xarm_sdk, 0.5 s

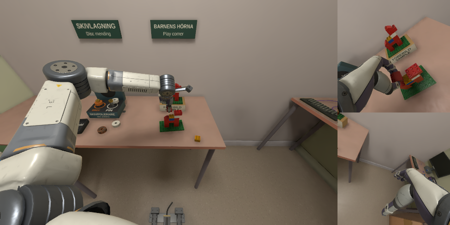R 401 -381 323, 0 0 -100, 100 0 0, 96, tips 15 -12 123, 21 106 124, 4 106 125, -13 107 122, -28 104 102. L 621 246 150, -1 0 -100, -89 -46 1, 25, tips 15 -27 124, 24 -67 125, 8 -67 125, -10 -42 56, -22 -41 51. Base. Head 23 39. Camera 129 33 554, 71 31 -63, 40 -92 0
right.set_servo_cartesian([400.6, -380.5, 323.3, -180.0, 0.0, 90.0])
right.set_gripper_position(850)
right.move_thumb(14.9, -12.0, 123.1)
right.move_index(21.1, 105.6, 124.2)
right.move_middle(3.9, 106.3, 125.3)
right.move_ring(-12.5, 106.7, 121.6)
right.move_little(-28.1, 104.4, 102.2)
left.set_servo_cartesian([621.3, 246.0, 150.2, 179.6, 0.0, -62.9])
left.set_gripper_position(221)
left.move_thumb(15.5, -26.6, 124.1)
left.move_index(23.6, -66.6, 125.1)
left.move_middle(7.8, -66.7, 125.3)
left.move_ring(-10.3, -42.1, 56.3)
left.move_little(-21.8, -41.5, 50.7)
base.move(0.0, 0.0, 0.0)
head.move(23.3, 39.1)

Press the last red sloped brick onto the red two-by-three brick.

right.set_servo_cartesian([400.5, -380.2, 323.5, -180.0, 0.0, 90.0])
left.set_servo_cartesian([643.4, 205.0, 148.9, 180.0, 0.0, -60.8])
left.set_gripper_position(90)
left.move_thumb(20.3, -66.7, 105.1)
left.move_index(20.7, -44.6, 117.1)
left.move_middle(5.4, -44.7, 115.3)
left.move_ring(-10.6, -42.4, 56.0)
left.move_little(-21.5, -41.5, 50.6)
base.move(-0.1, -0.1, 0.0)
